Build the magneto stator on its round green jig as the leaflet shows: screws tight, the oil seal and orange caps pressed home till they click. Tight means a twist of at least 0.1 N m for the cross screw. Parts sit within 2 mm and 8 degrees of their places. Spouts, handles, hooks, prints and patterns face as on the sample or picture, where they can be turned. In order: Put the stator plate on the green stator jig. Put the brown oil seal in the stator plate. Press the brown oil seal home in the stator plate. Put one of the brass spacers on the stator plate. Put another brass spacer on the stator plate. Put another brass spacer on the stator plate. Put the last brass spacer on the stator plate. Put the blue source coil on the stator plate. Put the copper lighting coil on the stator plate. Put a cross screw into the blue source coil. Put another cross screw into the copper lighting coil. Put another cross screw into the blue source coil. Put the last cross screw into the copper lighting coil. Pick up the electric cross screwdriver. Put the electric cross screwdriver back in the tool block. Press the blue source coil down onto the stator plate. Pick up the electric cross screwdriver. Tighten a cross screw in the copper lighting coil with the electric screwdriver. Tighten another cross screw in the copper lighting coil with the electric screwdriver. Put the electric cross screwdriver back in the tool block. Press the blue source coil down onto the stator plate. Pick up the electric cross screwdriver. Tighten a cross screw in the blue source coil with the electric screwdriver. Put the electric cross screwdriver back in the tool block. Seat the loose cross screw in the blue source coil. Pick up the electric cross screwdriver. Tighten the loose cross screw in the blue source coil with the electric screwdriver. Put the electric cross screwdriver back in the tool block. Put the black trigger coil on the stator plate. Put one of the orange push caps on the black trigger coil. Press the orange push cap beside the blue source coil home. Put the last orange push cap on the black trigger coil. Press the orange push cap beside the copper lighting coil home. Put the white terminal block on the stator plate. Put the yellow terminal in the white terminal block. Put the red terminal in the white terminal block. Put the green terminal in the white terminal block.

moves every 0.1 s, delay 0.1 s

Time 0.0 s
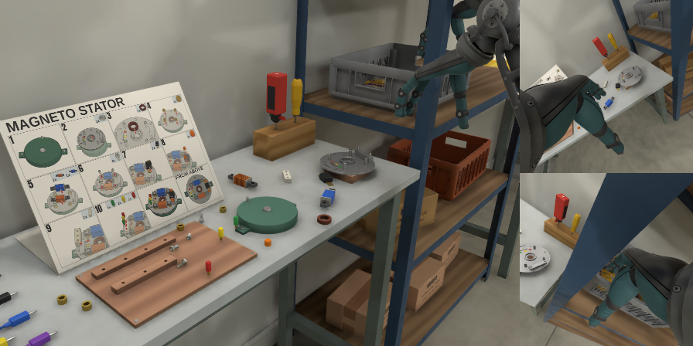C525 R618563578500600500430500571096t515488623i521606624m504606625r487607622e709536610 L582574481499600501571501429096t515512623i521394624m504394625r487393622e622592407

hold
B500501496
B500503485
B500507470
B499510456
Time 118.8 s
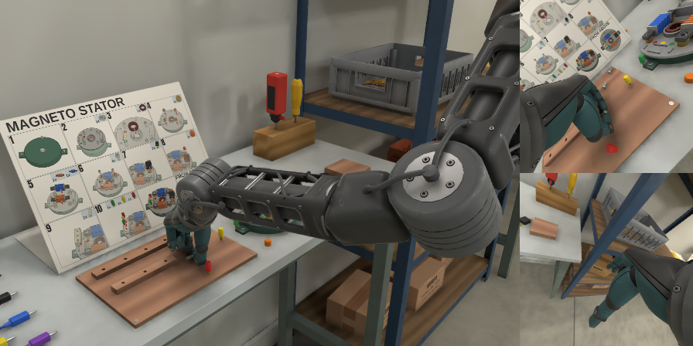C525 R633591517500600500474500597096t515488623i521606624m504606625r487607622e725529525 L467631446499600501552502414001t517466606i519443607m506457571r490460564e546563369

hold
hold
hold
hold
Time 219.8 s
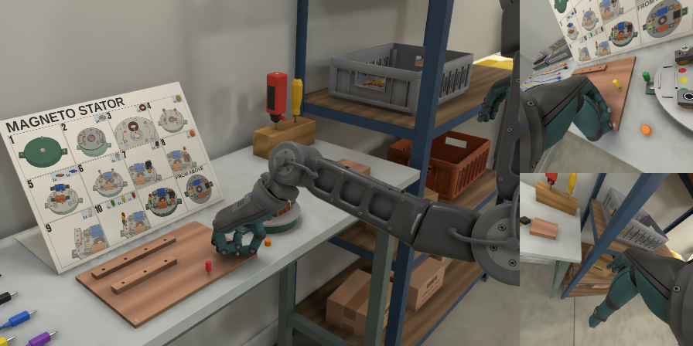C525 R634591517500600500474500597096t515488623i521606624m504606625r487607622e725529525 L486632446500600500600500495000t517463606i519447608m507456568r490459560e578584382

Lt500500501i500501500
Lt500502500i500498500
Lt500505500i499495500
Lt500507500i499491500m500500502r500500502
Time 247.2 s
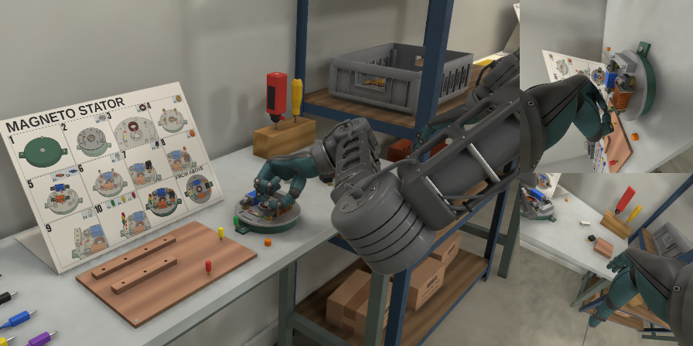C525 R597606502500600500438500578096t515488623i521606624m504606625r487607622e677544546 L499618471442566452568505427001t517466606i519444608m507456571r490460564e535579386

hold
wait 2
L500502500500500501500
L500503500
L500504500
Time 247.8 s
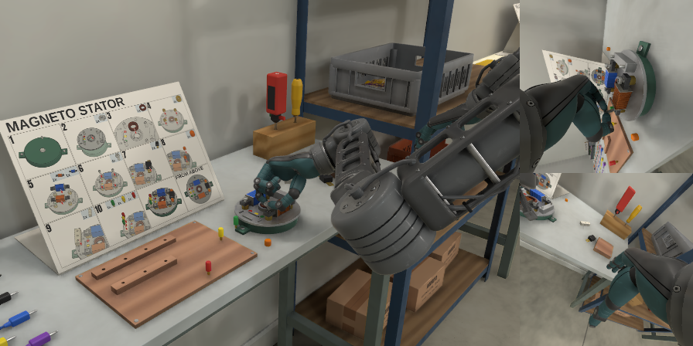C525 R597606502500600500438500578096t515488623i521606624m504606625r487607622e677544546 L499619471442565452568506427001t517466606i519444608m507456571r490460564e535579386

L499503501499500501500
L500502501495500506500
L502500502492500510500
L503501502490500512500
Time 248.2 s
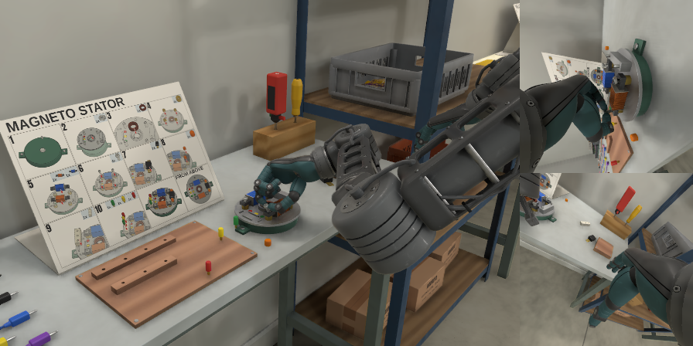C525 R597606502500600500438500578096t515488623i521606624m504606625r487607622e677544546 L498620471437558448567506426001t517466606i519444608m507456571r490460564e536580389

L502501502489500513500
L502501502490500513500
L502501502491500511500e501501513
L502502501493500508500
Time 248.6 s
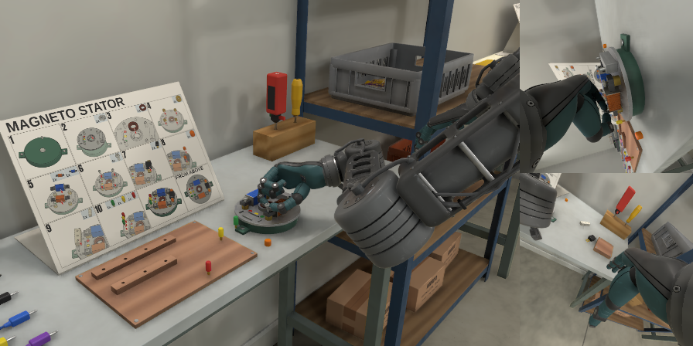C525 R597606502500600500438500578096t515488623i521606624m504606625r487607622e677544546 L499619471429537440566507426001t517466606i519444608m507456571r490460564e537582395

L500502501495500506500
L501502500
hold
hold
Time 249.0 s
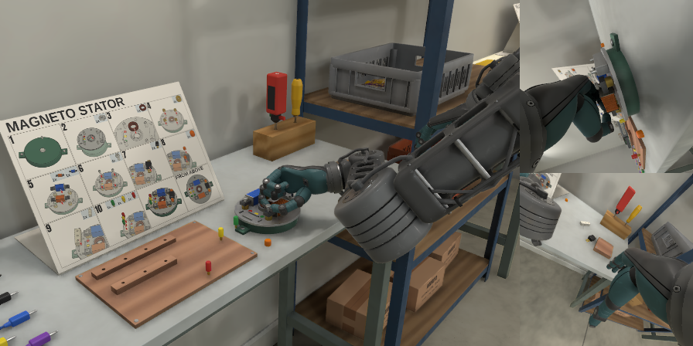C525 R597606502500600500438500578096t515488623i521606624m504606625r487607622e677544546 L499620472427531439566507425001t517466606i519444608m507456571r490460564e538582397

hold
hold
hold
hold
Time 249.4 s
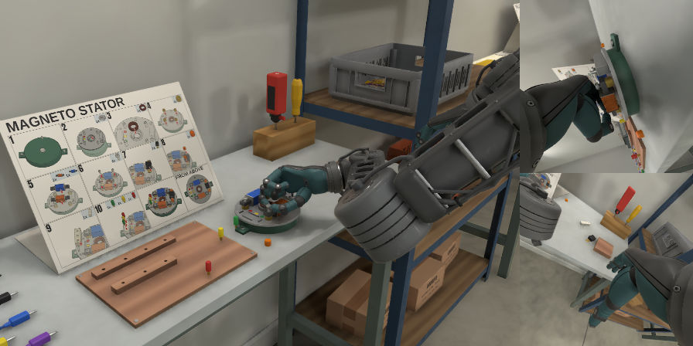C525 R597606502500600500438500578096t515488623i521606624m504606625r487607622e677544546 L499620472427531439566507425001t517466606i519444608m507456571r490460564e538582397

hold
hold
hold
hold
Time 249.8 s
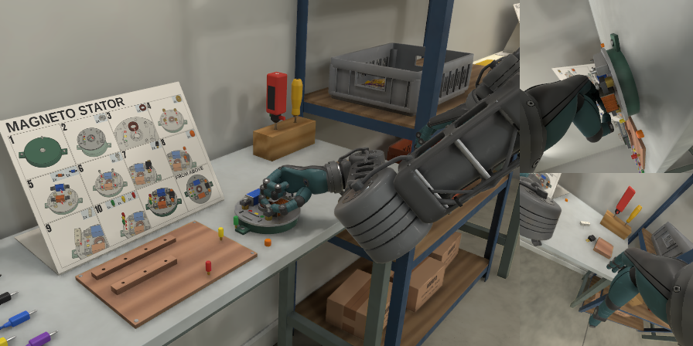C525 R597606502500600500438500578096t515488623i521606624m504606625r487607622e677544546 L499620472427531439566507425001t517466606i519444608m507456571r490460564e538582397

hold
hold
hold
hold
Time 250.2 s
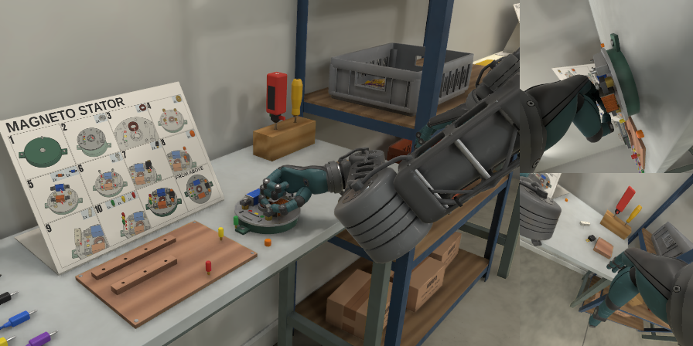C525 R597606502500600500438500578096t515488623i521606624m504606625r487607622e677544546 L499620472427531439566507425001t517466606i519444608m507456571r490460564e538582397

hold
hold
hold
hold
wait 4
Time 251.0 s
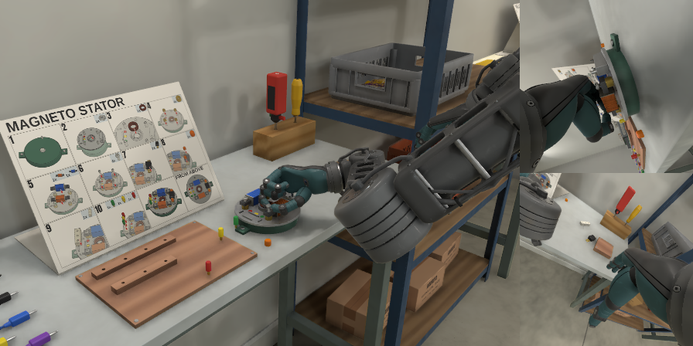C525 R597606502500600500438500578096t515488623i521606624m504606625r487607622e677544546 L499620472427531439566507425001t517466606i519444608m507456571r490460564e538582397

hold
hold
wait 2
Li500501500
Lt500501500i500499500
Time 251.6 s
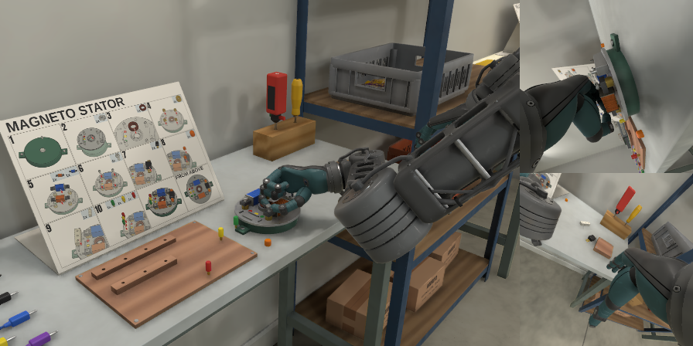C525 R597606502500600500438500578096t515488623i521606624m504606625r487607622e677544546 L499620472427531439566507425001t517466606i519444608m507456571r490460564e538582397

Lt500504500i500497500
Lt500506502i499495500
Lt500504500i499494500
Lt500501500m500500501r500500501
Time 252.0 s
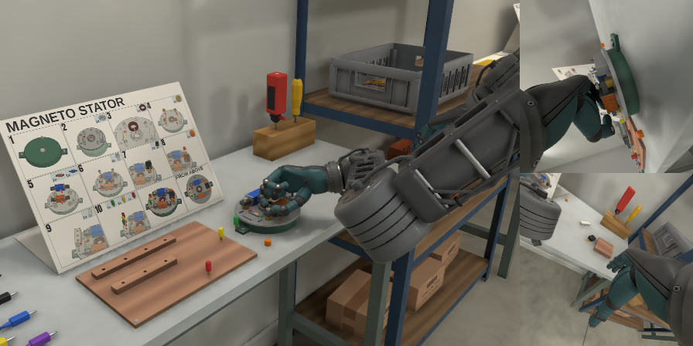C525 R597606502500600500438500578096t515488623i521606624m504606625r487607622e677544546 L499620472427531439566507425008t517471607i518439608m507456571r490460564e538582397

Lt500499499m500500502r500500502
hold
Lm500500502
Lr500500501
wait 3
L500495500
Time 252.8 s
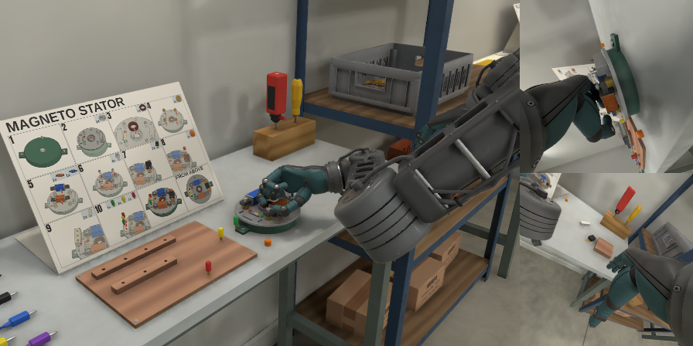C525 R597606502500600500438500578096t515488623i521606624m504606625r487607622e677544546 L499620472427531439566507425009t517470606i518436608m507456574r490460566e538582397

L500489500
L500487500
L499490500
L500494500
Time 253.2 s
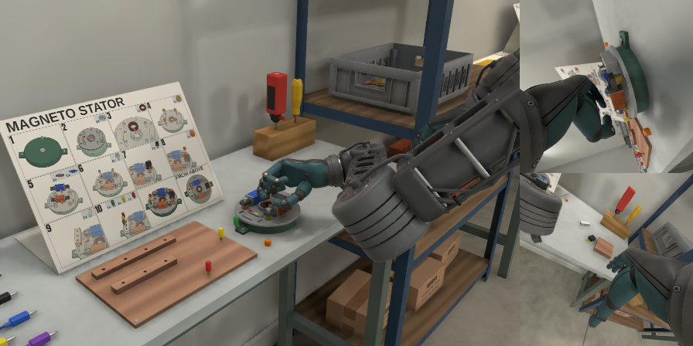C525 R597606502500600500438500578096t515488623i521606624m504606625r487607622e677544546 L499615472427531439566507425009t517470606i518436608m507456574r490460566e537581396

hold
hold
hold
B500500496
B500500485
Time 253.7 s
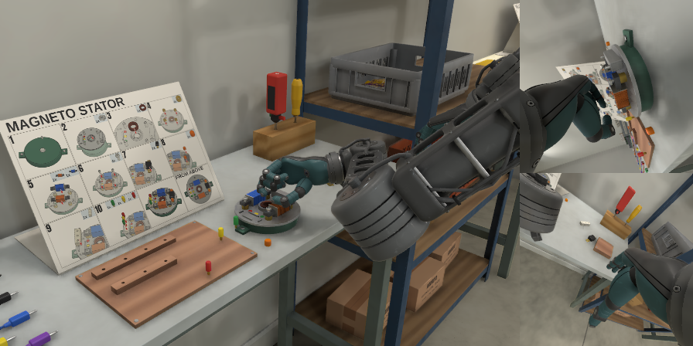C525 R597606502500600500438500578096t515488623i521606624m504606625r487607622e677544546 L500615472427531439566507425009t517470606i518436608m507456574r490460566e537581396

B500500469
B500500453
B500500441
B500500433
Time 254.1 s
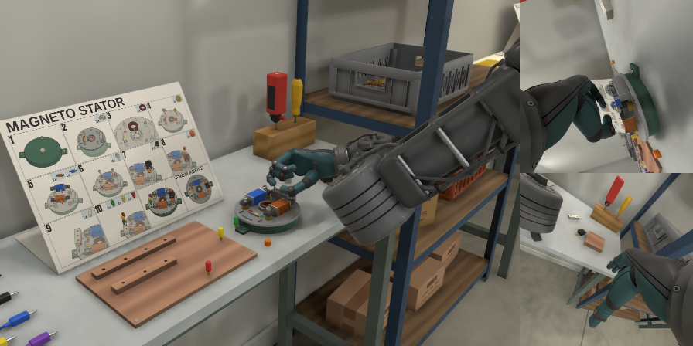C525 R608606508500600500448500586096t515488623i521606624m504606625r487607622e693544542 L507615491420531449556507417009t517470606i518436608m507456574r490460566e534581411

B500500429
B500500431
B500500437
B500500446
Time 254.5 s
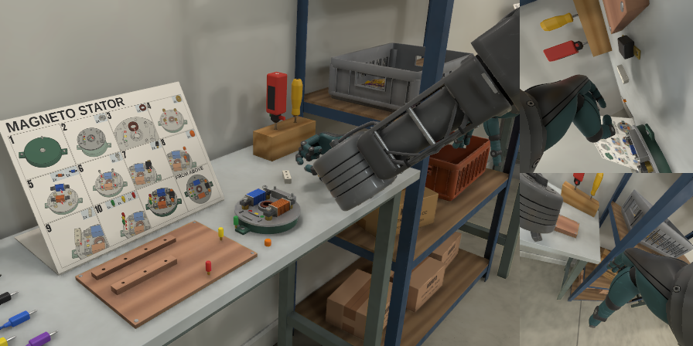C525 R626606515500600500466500594096t515488623i521606624m504606625r487607622e716544531 L524615518411531466538507408009t517470606i518436608m507456574r490460566e535581435

B500500459
B500500475
hold
hold
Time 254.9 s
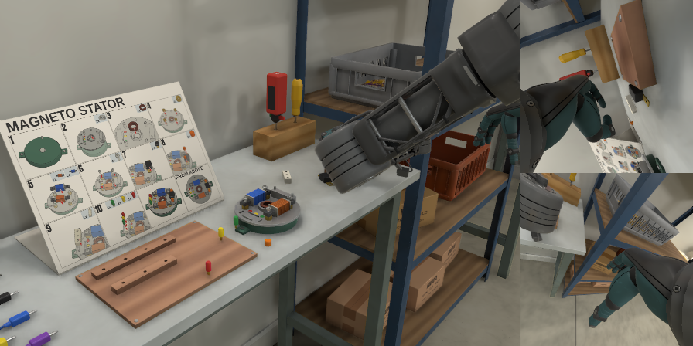C525 R634606517500600500475500597096t515488623i521606624m504606625r487607622e725544525 L533615529409531474530507405009t517470606i518436608m507456574r490460566e536581445

hold
hold
hold
Lt500500501i500499501
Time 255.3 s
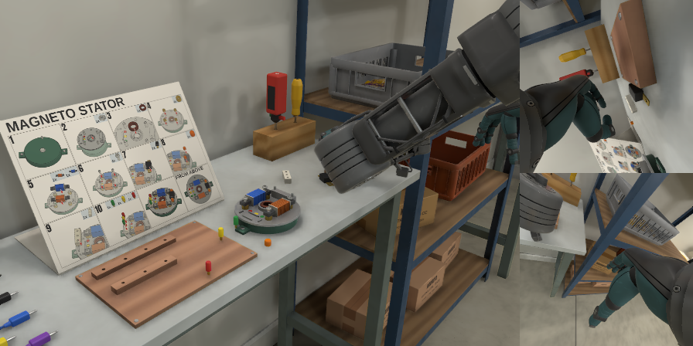C525 R634606517500600500474500597096t515488623i521606624m504606625r487607622e725544525 L532615528409531473530507405009t517470606i518436608m507456574r490460566e536581444

Lt501504506i499494508m499500507r500501502
Lt500517515i497480516m498495524r500501518
Lt500530517i501466515m498471544r498485543
Lt499533511i503468507m499448542r498453552
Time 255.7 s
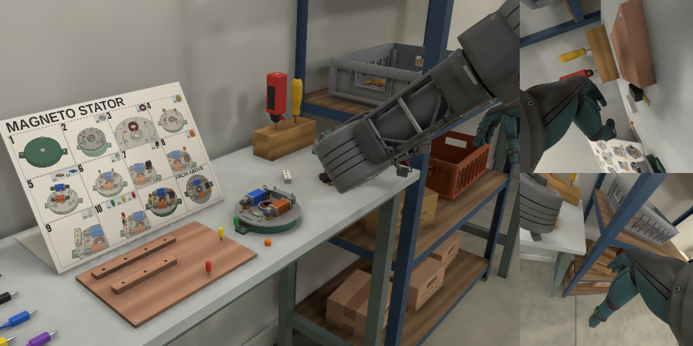C525 R634606517500600500474500597096t515488623i521606624m504606625r487607622e725544525 L532615528409531473530507405039t518486621i517412624m505453600r490461587e536581444

Lt499525502m502448527r497440535
Lt498513498i502494499m499469506r500454512
Li502498499m499482499r500475500
Lr500488498
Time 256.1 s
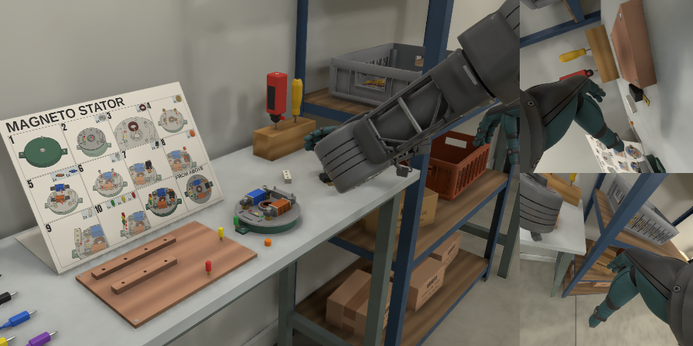C525 R634606517500600500474500597096t515488623i521606624m504606625r487607622e725544525 L532615528409531473530507405096t516511623i520395624m505400626r488400623e536581444

Lt499501500
hold
Lr500499500
hold
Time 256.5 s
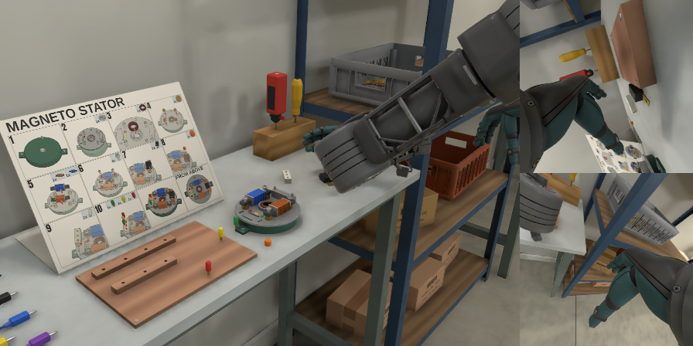C525 R634606517500600500474500597096t515488623i521606624m504606625r487607622e725544525 L532615528409531473530507405096t515512623i521398625m504393625r487393621e536581444

L500496500t500491501i500507500m500511500r500510500
L500485500t500489501i500509500m500513500r500512500
L499474500t500486501i500510500m500513501r500512500
L499468500t500488500i500509499m500513500r500512500
L500467500t500492501i500503500m500503500r500507500
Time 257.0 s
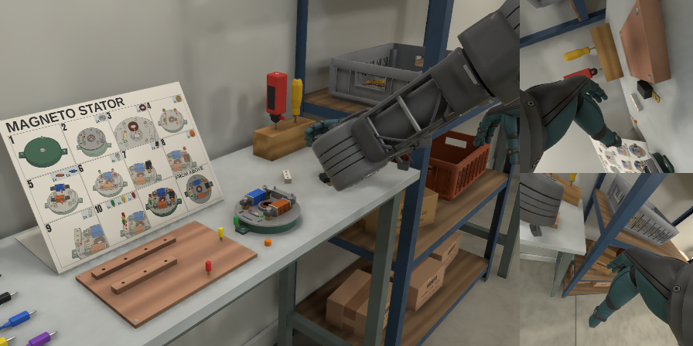C525 R634606517500600500474500597096t515488623i521606624m504606625r487607622e725544525 L532607528409531474530507405076t515499624i521408626m504407625r487406622e534579444

L500467500t500498500m500502500r500502500
L500466500t500492500i500505500m500503500r500503500
L500466500t501474497i500516499m500509499e493488506
L500466500t500499500i500503500m500503500
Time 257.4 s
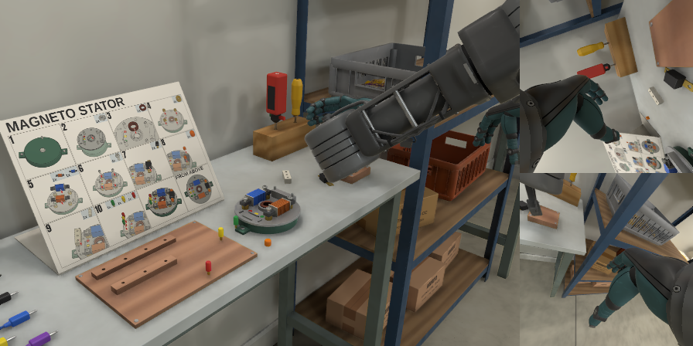C525 R634606517500600500474500597096t515488623i521606624m504606625r487607622e725544525 L532593528409531474530507405061t515490625i521414626m504413625r487413622e531575446

L500466501
L499468502501499497500
L496470505503498491500
L493475508506498487500
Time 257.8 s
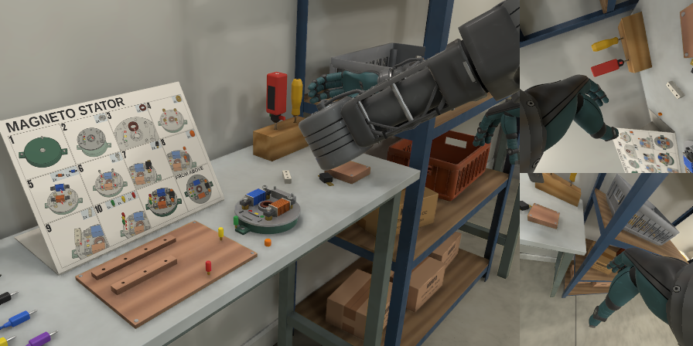C525 R634606517500600500474500597096t515488623i521606624m504606625r487607622e725544525 L532579529410535473531507405060t515491625i521415626m504415625r487414622e529571448

L491483510507498484500
L491490510507498483500
L491494510507497483500
L491496509507497484500
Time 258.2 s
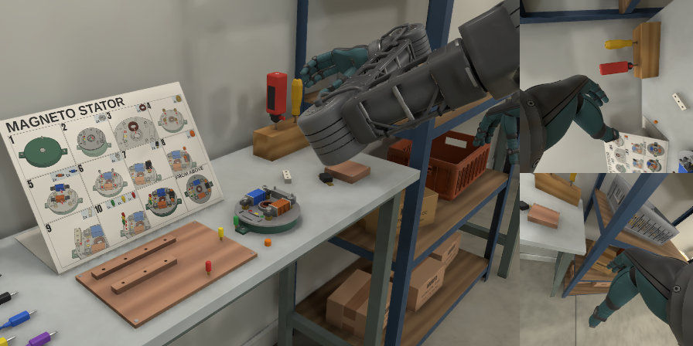C525 R634606517500600500474500597096t515488623i521606624m504606625r487607622e725544525 L529573533422557475536509407061t515491625i521415626m504415625r487414622e529570449

L491497509507498483500e499499500
L491497509507498483500
L490497510507498483500
L491499510507498483500
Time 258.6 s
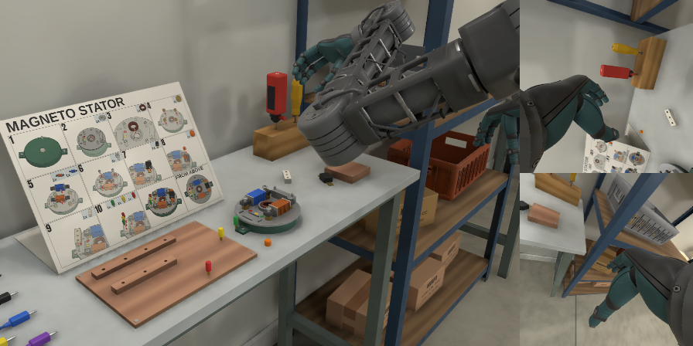C525 R634606517500600500474500597096t515488623i521606624m504606625r487607622e725544525 L526572537440577480541508409061t515491625i521415626m504415625r487414622e529571449

L491499509508497483500
L490499509508497484500
L490498509508498484500
L490499509508498484500
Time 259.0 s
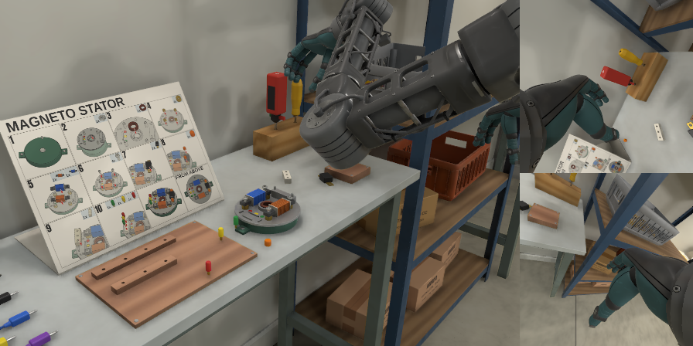C525 R634606517500600500474500597096t515488623i521606624m504606625r487607622e725544525 L523572542462591487547507412061t515491625i521415626m504415625r487414622e531572449

L491499508509498484500
L491500508509498484500
L490500508510498485500
L490500509510497485500
